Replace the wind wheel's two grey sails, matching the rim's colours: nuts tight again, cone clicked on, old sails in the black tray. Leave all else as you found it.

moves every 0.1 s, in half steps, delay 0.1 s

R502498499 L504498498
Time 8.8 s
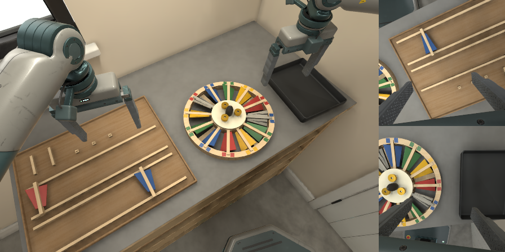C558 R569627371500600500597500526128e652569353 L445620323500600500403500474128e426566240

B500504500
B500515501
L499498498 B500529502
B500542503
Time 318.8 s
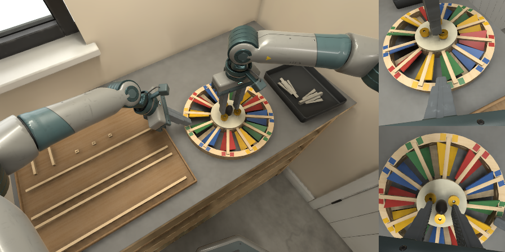C558 R529655362500600500408500461042e612589343 L494661353560579515523500403000e409578277

R502446499 L501454497
R506434498 L500436496501500502500
R515428495 L494432487499500507500
R533430495 L489430479497500514500
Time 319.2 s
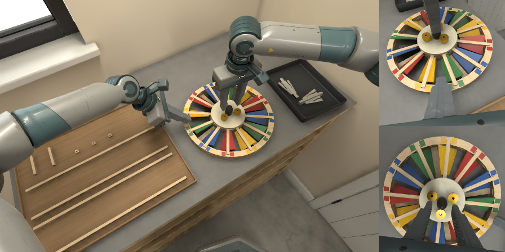C558 R529647362500600500408500461042e612585343 L494655353560579515524500403000e408574276

R554436494 L481432467495500524500e518412490
R576444493 L470434452491500534500e528392488
R590450492500500500540 L462438438489500544540e540380487
R598458490500500500540 L456440428487500551540
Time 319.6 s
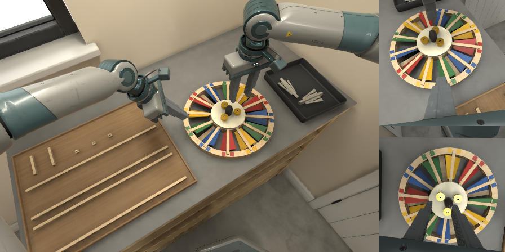C558 R537636362500600500408500461042e619579342 L490644348549586512524500403000e410560273

R592468491500500500540 L451446423487502556540
R575476492499500498540 L449448422486500558540
R550484494499500498540 L452454429487500551540
R524492496499500498540 L460462443490500542520
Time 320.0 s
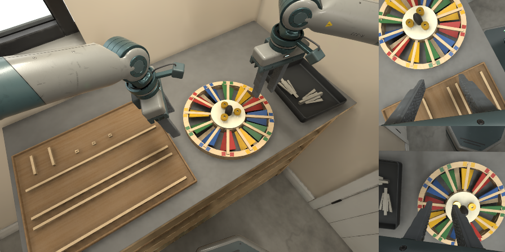C558 R553630360500600501408500461042e634577338 L482634335520598505524501403080e418538269

R506496498500500500534 L473476462492500527500
R499498498 L485488480
hold
hold
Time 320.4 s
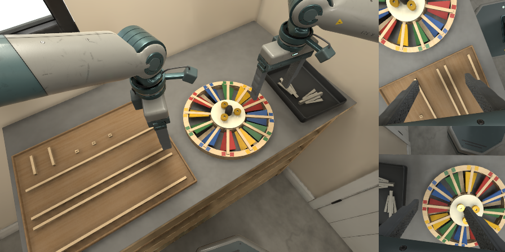C558 R556629360500600500408500461100e636576337 L477629328500600501524500403100e425528268

hold
hold
hold
hold
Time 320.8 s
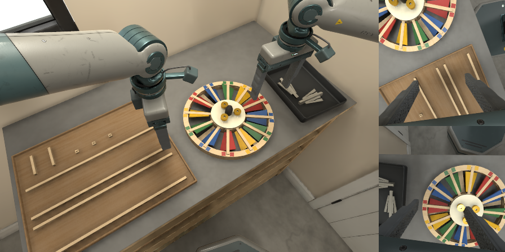C558 R556629360500600500408500461100e636576337 L477629328500600500524500403100e425528268

hold
hold
L501500497
hold
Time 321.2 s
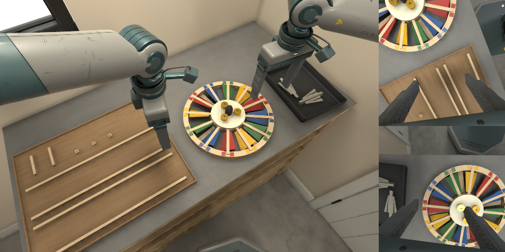C558 R556629360500600500408500461100e636576337 L477629328500600500524500403100e425528268

hold
hold
hold
hold
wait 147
done
